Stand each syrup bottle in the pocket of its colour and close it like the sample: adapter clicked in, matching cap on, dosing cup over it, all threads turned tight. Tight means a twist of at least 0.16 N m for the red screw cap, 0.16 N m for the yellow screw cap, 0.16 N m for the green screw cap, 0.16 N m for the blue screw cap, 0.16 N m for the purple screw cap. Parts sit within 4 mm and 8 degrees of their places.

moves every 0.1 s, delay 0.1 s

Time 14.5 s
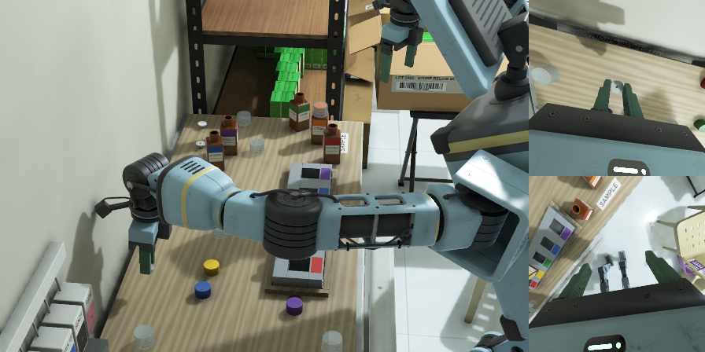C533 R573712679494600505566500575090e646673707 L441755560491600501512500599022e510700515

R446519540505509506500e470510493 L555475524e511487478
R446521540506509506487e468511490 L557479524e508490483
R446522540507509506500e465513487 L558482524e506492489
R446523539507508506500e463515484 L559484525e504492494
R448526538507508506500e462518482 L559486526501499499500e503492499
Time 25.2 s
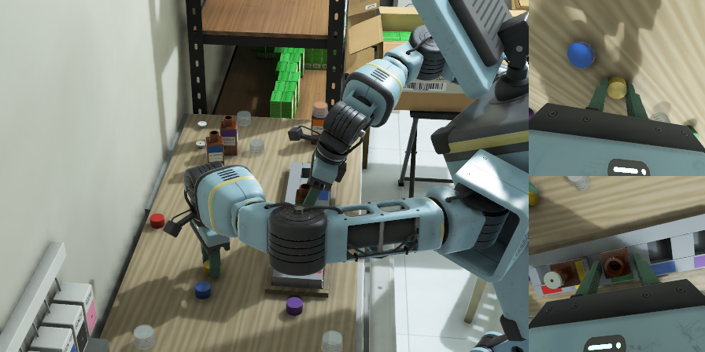C533 R520756609464593504512500599056e590692664 L470770572500600500461500592031e511703508

hold
L500500500500500500493
L500500500500500500504
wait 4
R500487500 L501488500500498500500
R500474500e501494500 L504475501500495500500e502488498
R504464502500500499500e505482501 L514462505500491500500
R510462506499500496500e508477504 L525455509499488500500
R526467516499500492500e514480518 L536457512499486500500
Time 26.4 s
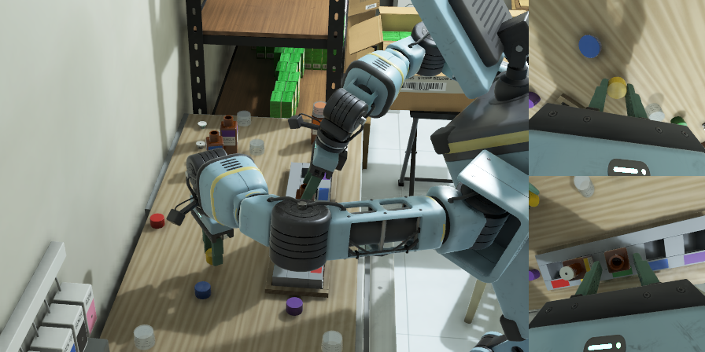C533 R520747609465594504512500599056e591688664 L472760573500600501454499589031e512698507

R542477527499500489500e520485532 L543463515500486499500
R551486533499500488500e524490539 L548468517500486499500
R554492535499500487500e526494539 L551473518500486499500
R555496535499500486500e527498538 L552478518500486500500
R552498533499500487500e528499535 L551482517500486500500
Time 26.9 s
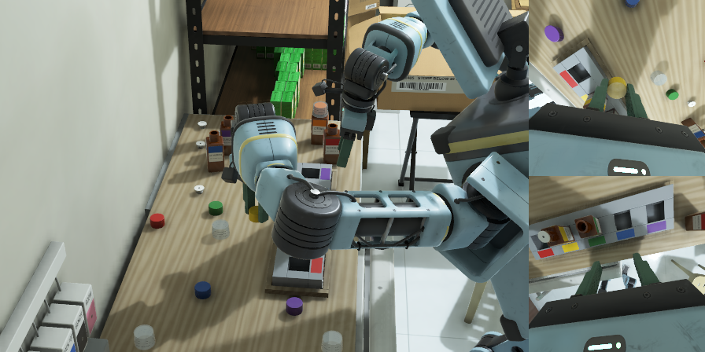C533 R543735623483599502512500599056e603680680 L497740581500600500432500573031e514690505

R542499527499500490500 L542487515500489499500
R530501519500500492500 L530494510500493499500
R515501510500500495500 L515498505500496499500
R505501502
hold
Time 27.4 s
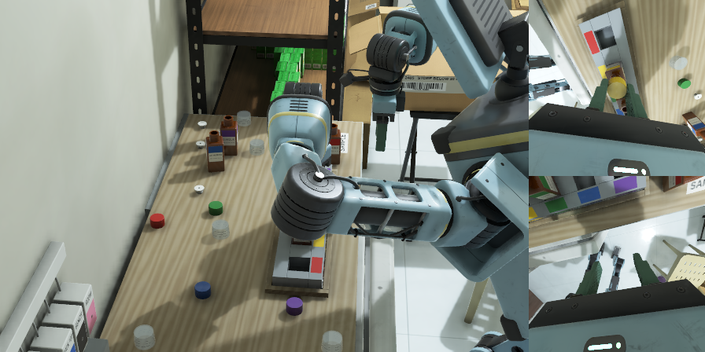C533 R563734635500600500512500599056e614681693 L516735587500600499420500560031e514685510

hold
L502507504
L504515507
L504515505
L502512502501500500500
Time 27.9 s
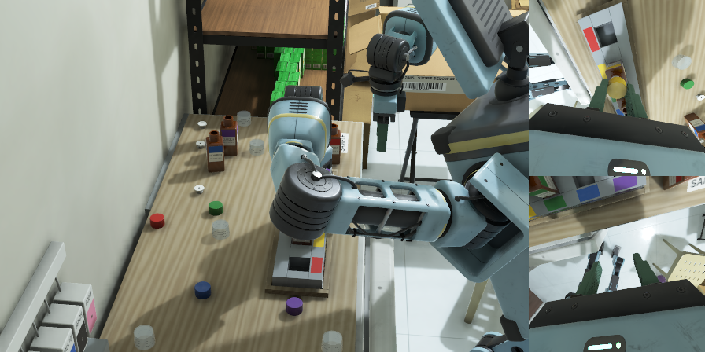C533 R563734635500600500512500599056e614681693 L517739588500600499420501560031e513686511

R500500500 L500508500
L500506499
L500504500
L500504501
L500504500
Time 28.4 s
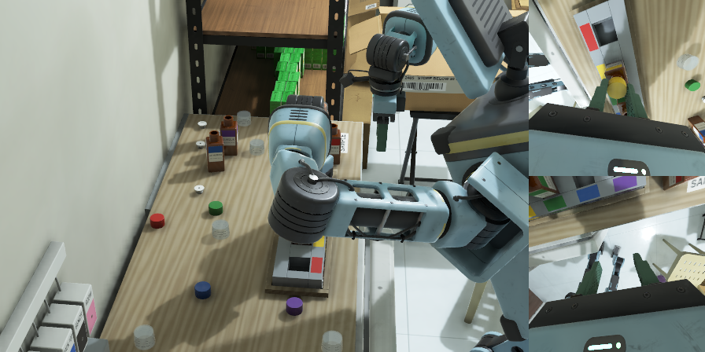C533 R563734635500600500512500599056e614681693 L518742589500600500420500560031e513687511

L500504500
L500504500
L500503500
L500502500
hold
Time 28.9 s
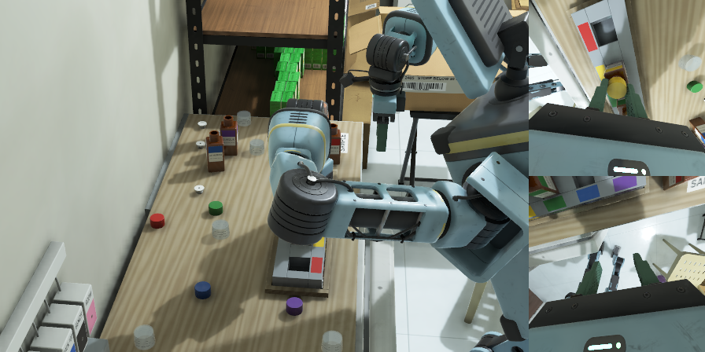C533 R563734635500600500512500599056e614681693 L518744589500600500420500560031e513688511

hold
L500501500500524500500e500500501
L500501500500547500500
L500501500500555500500e499504500
L500501500500555500500
L500501500500555500500e499504501
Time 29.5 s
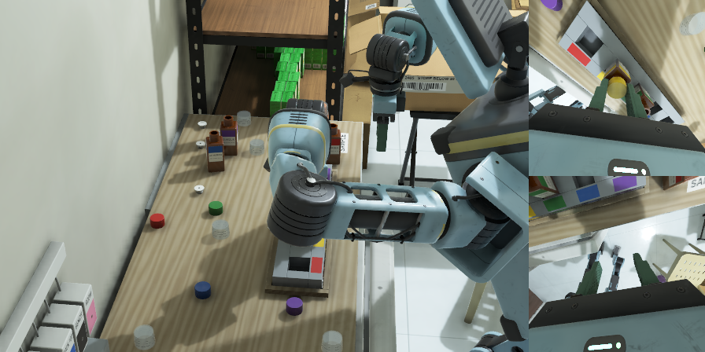C533 R563734635500600500512500599056e614681693 L518744589500600500464500593031e513689511

L500501500500556499500
L500501500500556499500e499504501
L500501501500555500500
L501501501500555500500
L501501501500556499500e499504499
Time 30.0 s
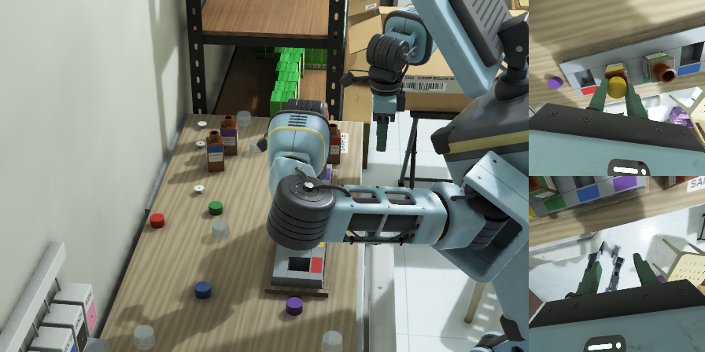C533 R563734635500600500512500599056e614681693 L517745589500600500564500577031e512692512

L500501500500556499500
L500501500500555499500e500502498
L500501500500555499500
L500501500500555499500
L500501500500555499500e499504499
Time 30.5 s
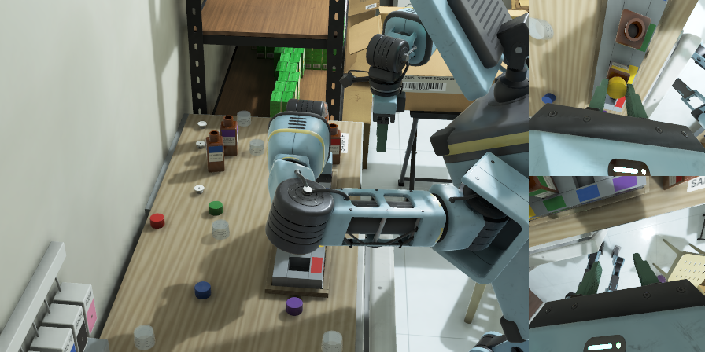C533 R563734635500600500512500599056e614681693 L518745589500600500596500472031e511694512

L501501500500555500500
L501501500500556500500
L500501500500556499500e499504500
L500501500500555499500
L500501500500555500500e500502499
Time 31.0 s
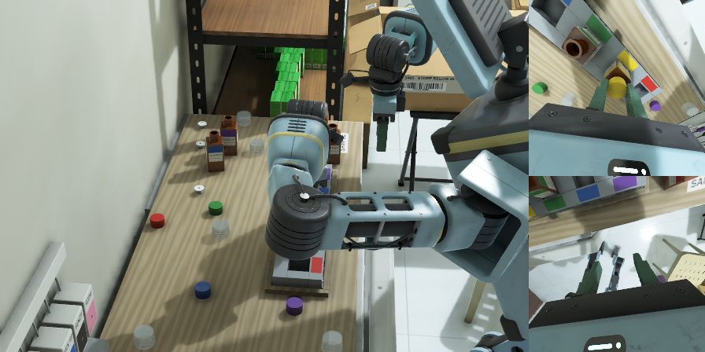C533 R563734635500600500512500599056e614680693 L518745589500600500532500405031e511696512

L500501500500556500500
L500501500500556500500
L500501500500555500500e500501499
L500501500500555500500
L500501500500555500500
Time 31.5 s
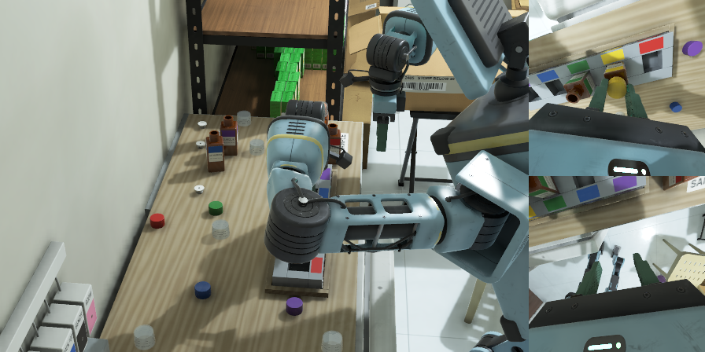C533 R563734635500600500512500599056e614681693 L518745589500600500434500425031e511698512

L500501500500552500500
L500501500500532500500e500501500
L500501501500511500500
hold
hold
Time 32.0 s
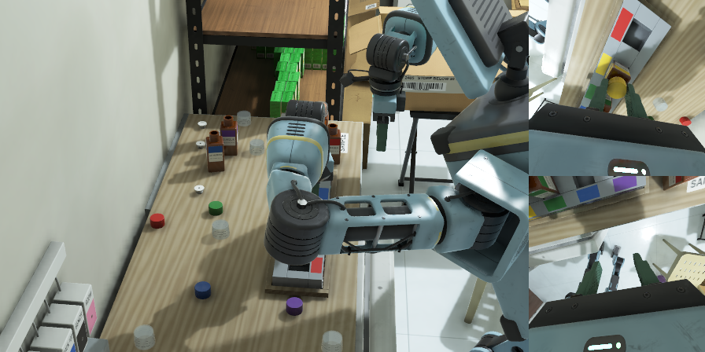C533 R563734635500600500512500599056e614681693 L518745589500600500401500486031e511699512

L500500500500500500500
hold
hold
hold
L500500500500500500515
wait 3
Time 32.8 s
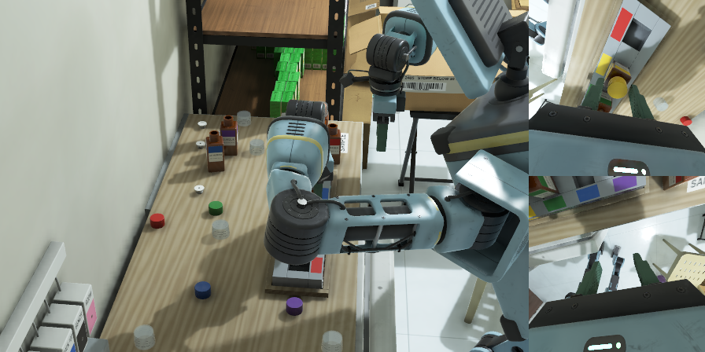C533 R563734635500600500512500599056e614681693 L518745589500600500401500487046e511699512

L500500500500498500500
L500500500500480500500
L500501501500458500500
L500501501500447500500e501495499
L500500500500445501500
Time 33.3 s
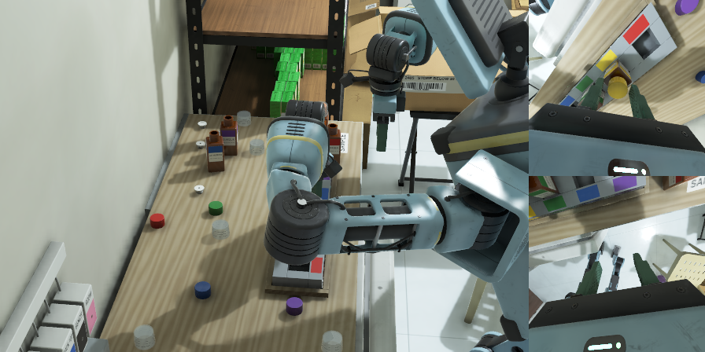C533 R563734635500600500512500599056e614681693 L518746589500600500415500447046e510699512

L500499500500444501500
L500500500500444500500
L499500500500444500500e501495500
L500500500500444500500
L500500500500444501500
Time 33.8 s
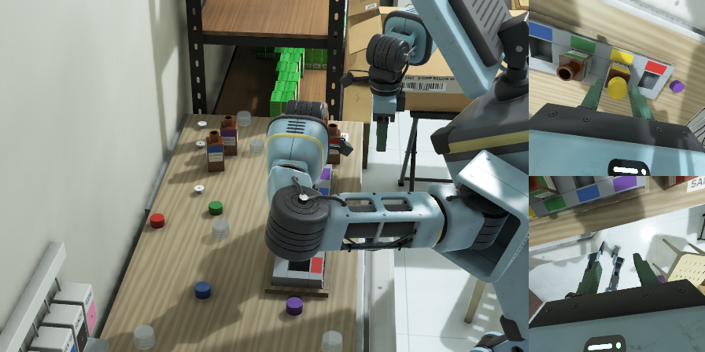C533 R563734635500600500512500599056e614681693 L517745589500600500505500400046e511697512

L500500500500444500500e501496498
L500500500500444500500
L500500500500444500500
L500500500500444500500e501495501
L500500500500444500500
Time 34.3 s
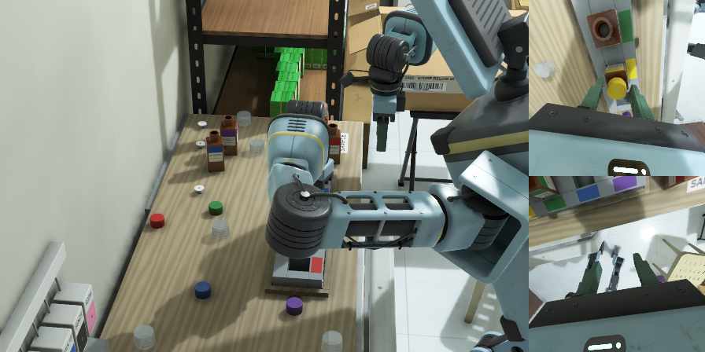C533 R563734635500600500512500599056e614681693 L518745589500600500590500457046e511695512

L500500500500444500500
L500501499500444500500e501497500
L500500500500444500500
L500499500500444500500e501495502
L500499500500444500500
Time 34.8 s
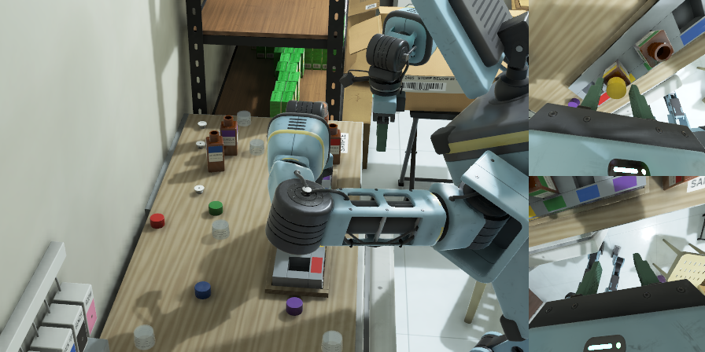C533 R563734635500600500512500599056e614681693 L518745589500600500581500559046e512693511

L500500500500444500500e501496501
L500501500500444500500
L500500500500445500500e502493500
L500500500500445500500
L500499500500444501500
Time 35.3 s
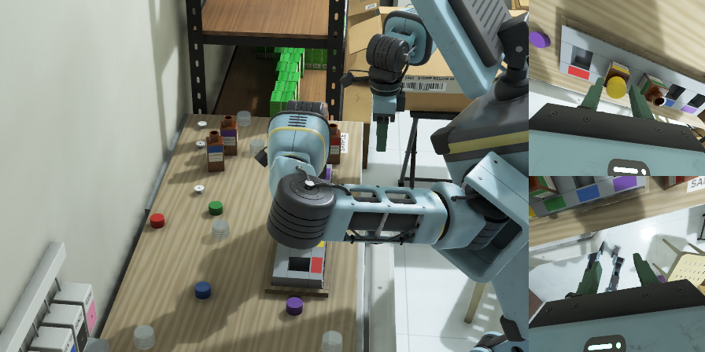C533 R563734635500600500512500599056e614681693 L518745589500600500478500597046e512690511

L500500500500444500500
L500500500500446500479e501495500
L500500500500463500500
L500500500500485500500
hold
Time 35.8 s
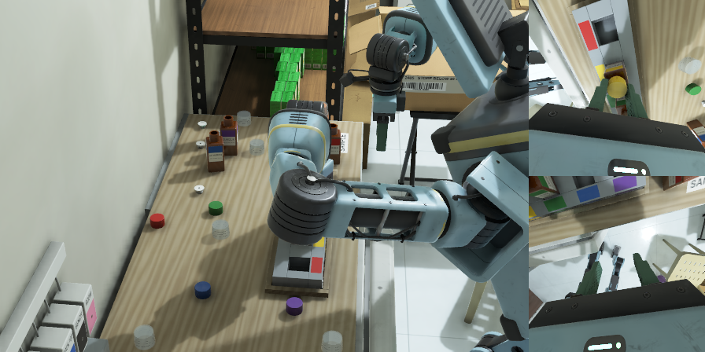C533 R563734635500600500512500599056e614680693 L518745589500600500417500555031e513688511

L500501500500502500500
L500501500500520500493
L500501500500543500504
L500501500500554500500e499504501
L500501500500556499500
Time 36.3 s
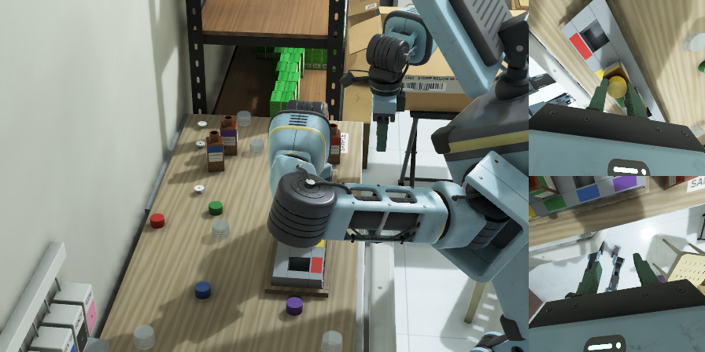C533 R563734635500600500512500599056e614680693 L518745589500600500446500584031e512690511

L500501500500556499500e499504502
L500501500500556500500
L500501500500557500500e499504502
L500501500500557500500
L500501500500556500500e499504502
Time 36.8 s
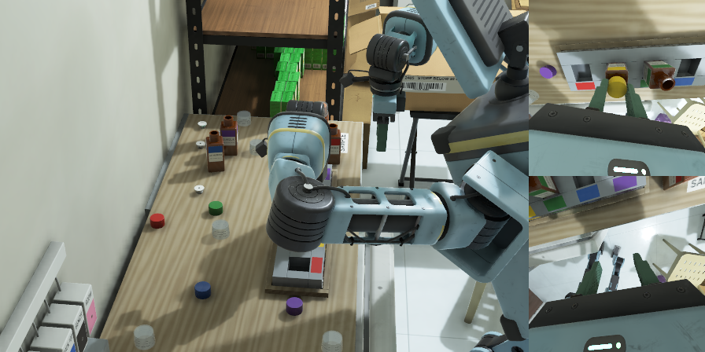C533 R563734635500600500512500599056e614680693 L518745589500600500549500587031e512692511

L500501501500556500500
L500501501500556500500e499503502
L500501501500556500500
L500501500500557500500e500502498
L500501500501557499500
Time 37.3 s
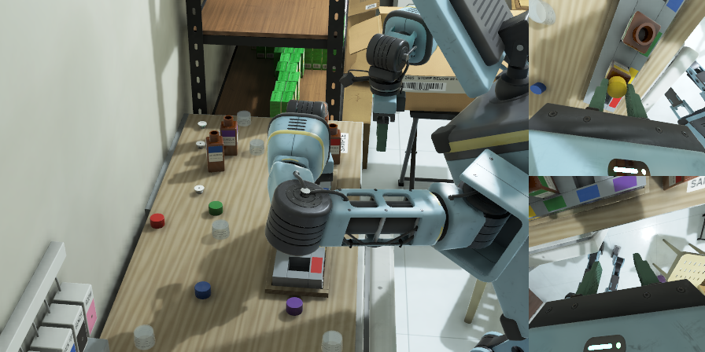C533 R563734635500600500512500599056e614680693 L518745589500600499600500499031e511694512

L500501501501556499500
L500501501500556500500e499504501
L500501501500557500500
L500501501500557500500e500501498
L500501501501556499500
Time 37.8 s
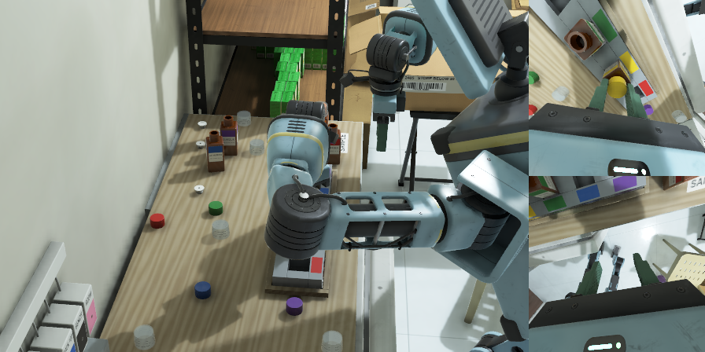C533 R563734635500600500512500599056e614681693 L518746589500600499536499407031e511696512

L500501500501556499500
L500501500501556500500e500503499
L500501501500556500500
L500501501500557500500
L500501501501557499500e500502500
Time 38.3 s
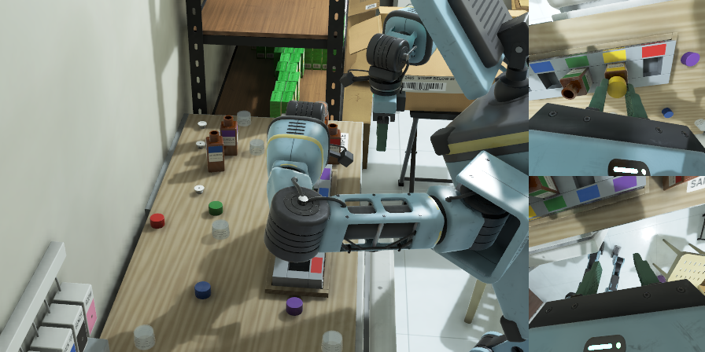C533 R563734635500600500512500599056e614681693 L518746589500600499444499417031e511698512

L500501500501556499500
L500501500501554500500
L500501500500537500500
L500501501500515500500
hold
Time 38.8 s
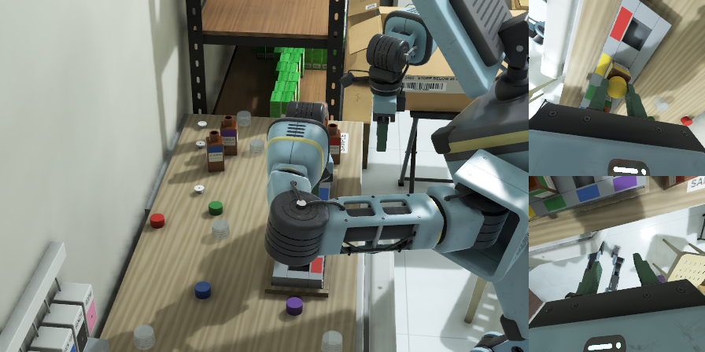C533 R563734635500600500512500599056e614680693 L518746589500600500401500490031e510700512

hold
L500501500500500500515
hold
hold
hold
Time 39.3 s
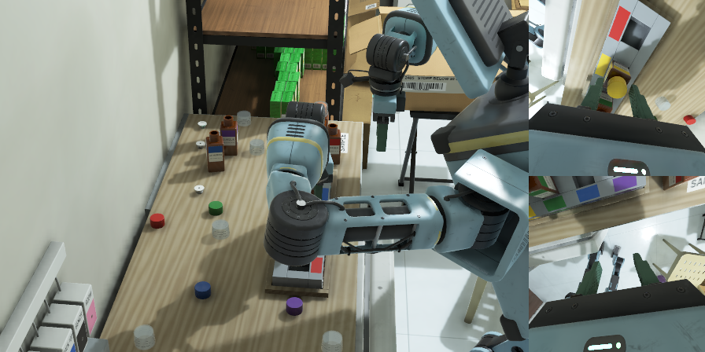C533 R563734635500600500512500599056e614680693 L518746589500600500400500490046e510700512

L500499500501491500500
L500499500501469500500e500497499
L500500500500451500500
Re500501500 L500500500500446500500e501495500
L500501500500445500500
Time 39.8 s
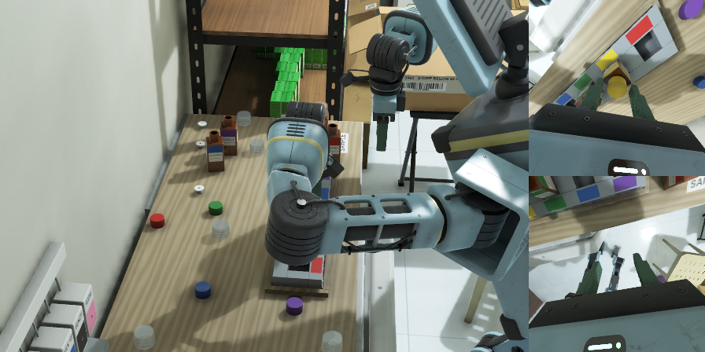C533 R563734635500600500512500599056e614680693 L518746589500600500419500442046e511699512

L500500500500444500500
L500499500500445500500e501495499
L500500500500445500500
L500500500500453500479
L500500500500475500500
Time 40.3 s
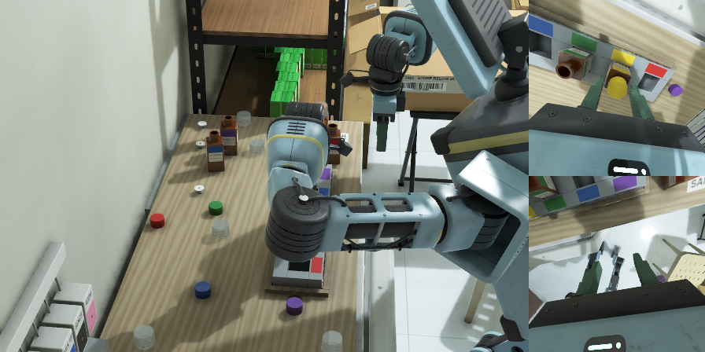C533 R563734635500600500512500599056e614681693 L518746589500600500509500400046e511697512

L500500500
hold
L500500500499509500500
L500500500499531500493e500498500
L500500500500548500504
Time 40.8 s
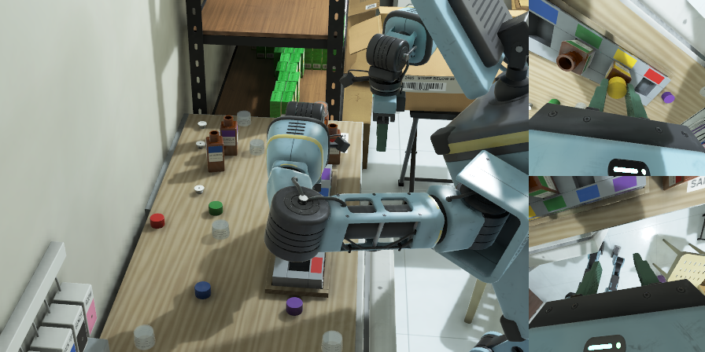C533 R563734635500600500512500599056e614681693 L518746589500600500510500401031e511697512

L500500500500554500500
L500500500500555500500e499504500
L500501500500556500500
L500501500500556500500e500503499
L500501500500555500500
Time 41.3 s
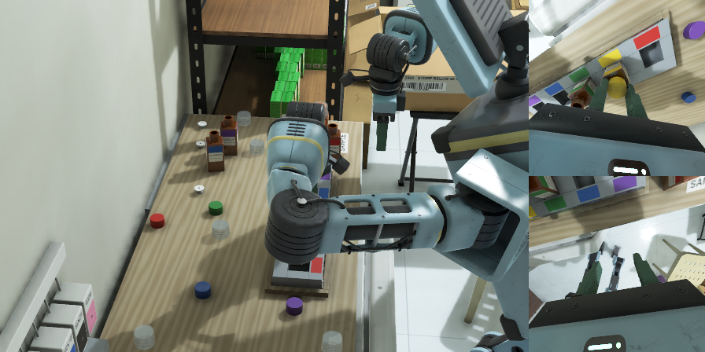C533 R563734635500600500512500599056e614680693 L518746589500600500420500441031e511699512

L500500500500547500500e500502499
L500500500500526500500
hold
hold
L500500501500502500515
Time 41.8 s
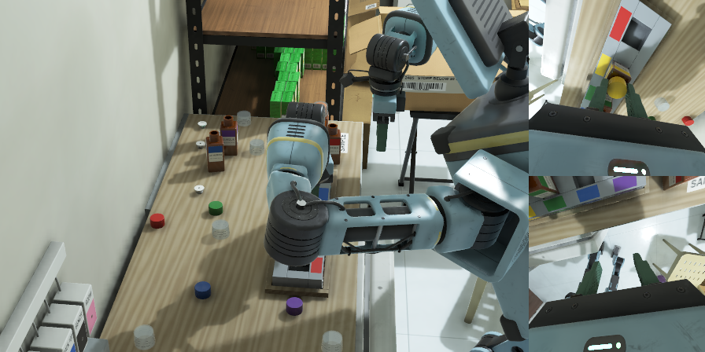C533 R563734635500600500512500599056e614680693 L518746589500600500401500489031e510700512

hold
L500500500
hold
hold
L500491500500499500500
L498480499500496500500
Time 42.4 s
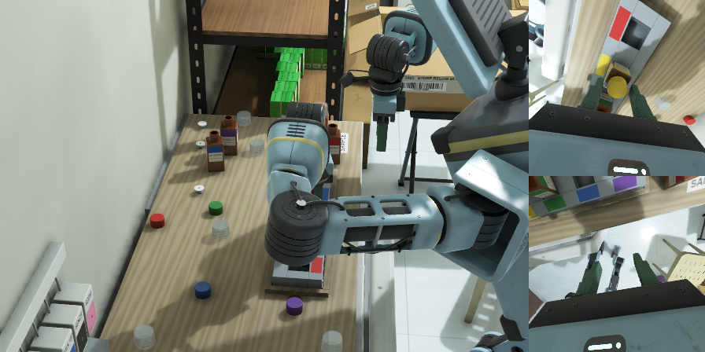C533 R563734635500600500512500599056e614680693 L518746589500600500400500490046e510699512

L487479489500484500500
L474484476500469500503e508497477
L462493465500457500500e512499469
L455501459500451500500
L453506457500449500500
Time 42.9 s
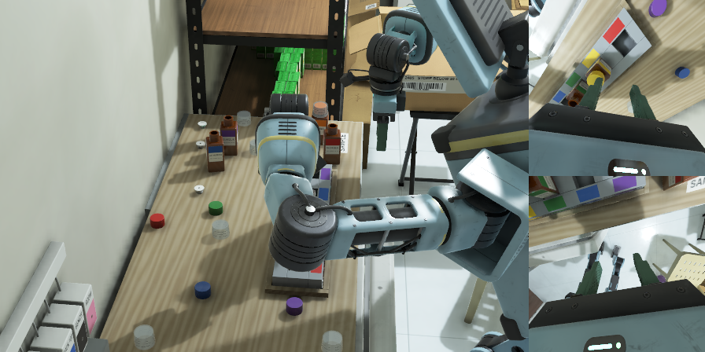C533 R563734635500600500512500599056e614680693 L507738579500600500414500449049e514697504

L453507457500449501506
L453510456499448501500
L453511456499448501503
L453512457500449501500e507503490
L453513458500449501500e503502496
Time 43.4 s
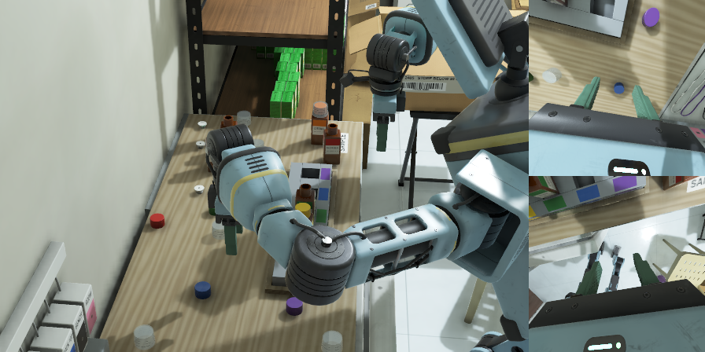C533 R563734635500600500512500599056e614680693 L480742556500600500496500400058e519703491

L453514458499448501500e501503500
L453516458499448501500e497503505
L453516458499449501500e493501510
L455518460499450501500e490501516
L463516467499458501500
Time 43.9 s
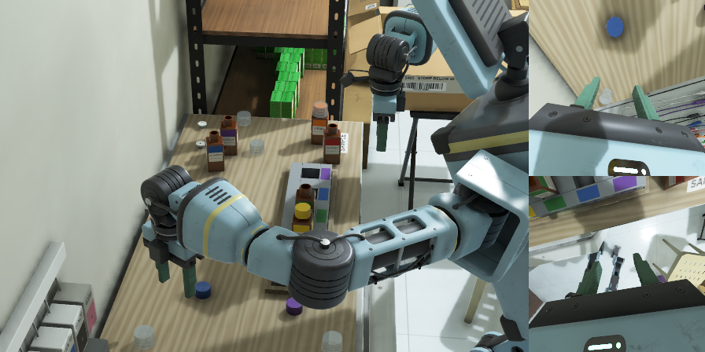C533 R563734635500600500512500599056e614680693 L454751533501600500582499442058e519704492

L473513477499469501500
L484508488500483502500
L494503497
R500500500
hold
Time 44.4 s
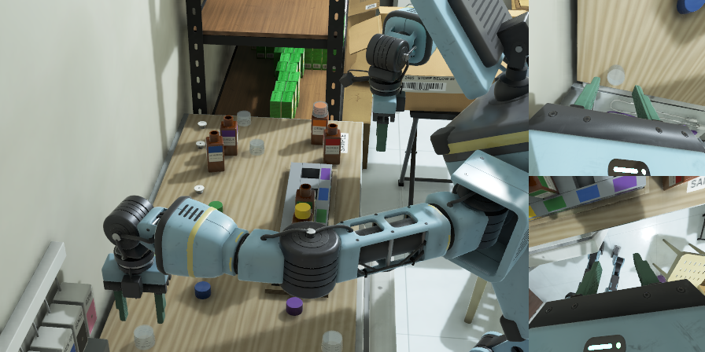C533 R563734635500600500512500599056e614681693 L441757522500600500599500488058e515705498

hold
hold
hold
L499500501
hold
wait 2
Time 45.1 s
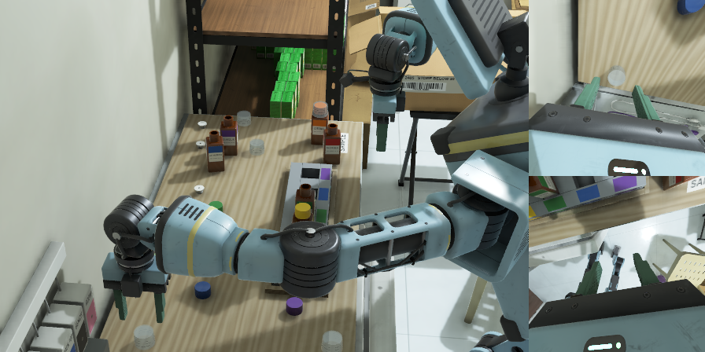C533 R563734635500600500512500599056e614681693 L441757522500600500599500488058e515705498

L500511500
L500522500500500499497
L500526500
L499524500
L500516500500500501494
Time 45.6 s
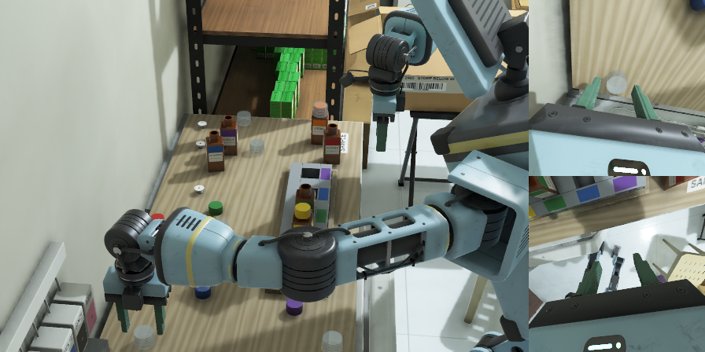C533 R563734635500600500512500599056e614681693 L441766522501600500599499488055e515708499

L500508500
L500503500
hold
L500500500500500500486
hold
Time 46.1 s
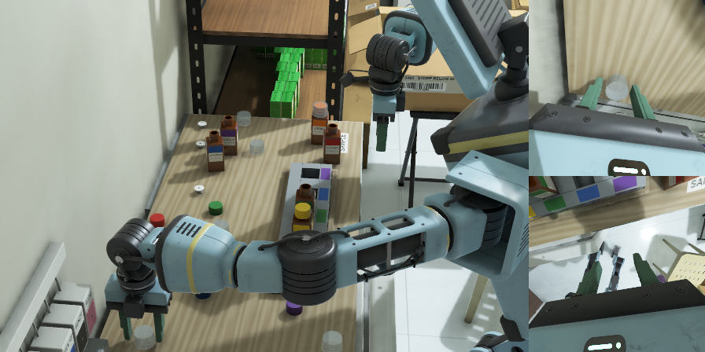C533 R563734635500600500512500599056e614681693 L441769522500600500599500488042e515709499

hold
hold
L500500500500500500496
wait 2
L502487502
L507473507
L519465518
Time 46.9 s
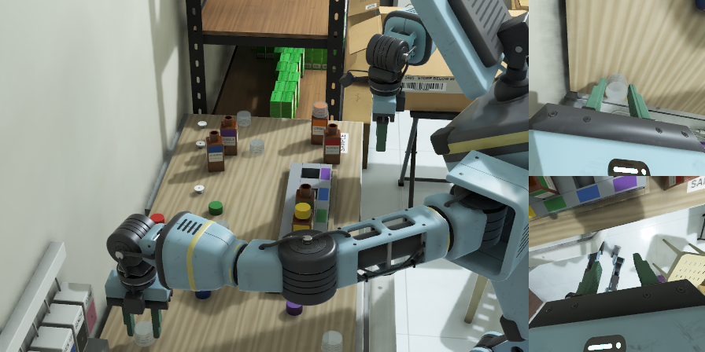C533 R563734635500600500512500599056e614681693 L441765523500600500599500488038e515709498

L531463530e509487484
L539467538e508489486
L543473542e506493490
Re500502500 L545479543e503495495
L545480544
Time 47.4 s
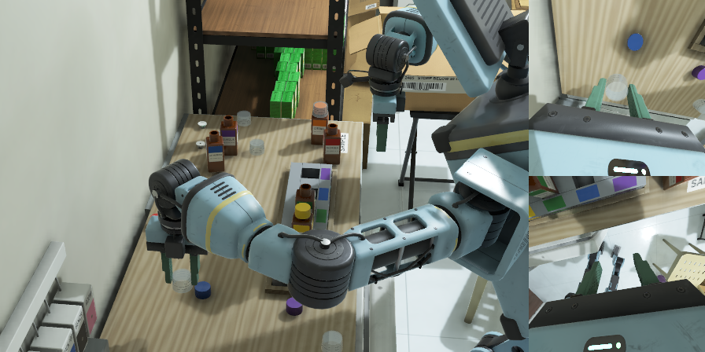C533 R563734635500600500512500599056e614680693 L463746543499600500599501488038e520703490

L546483545
L546484545
L547487545e493491514
L547488546e491489518
L547489546e489489524
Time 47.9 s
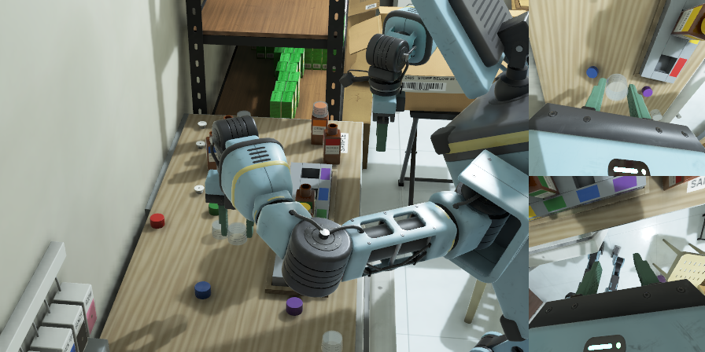C533 R563734635500600500512500599056e614680693 L487739564499600499599501488038e518700494

L547491546e488489528
L547492546e488487533
L545492544501500499500e489487535
L537495535e492489531
L526498525
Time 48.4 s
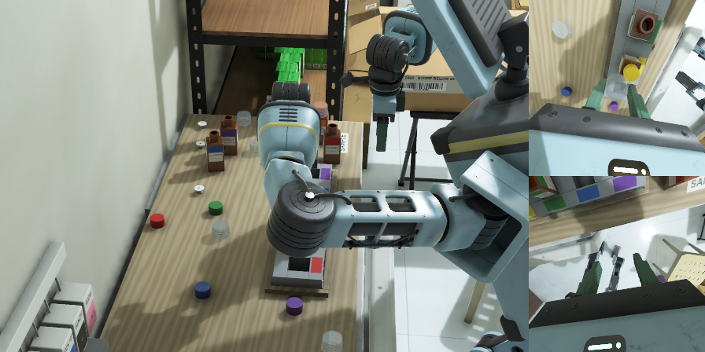C533 R563734635500600500512500599056e614680693 L513733588499600500599501488038e512693510

L513500513
L504500504
hold
L500500500
L500501499
L500506494
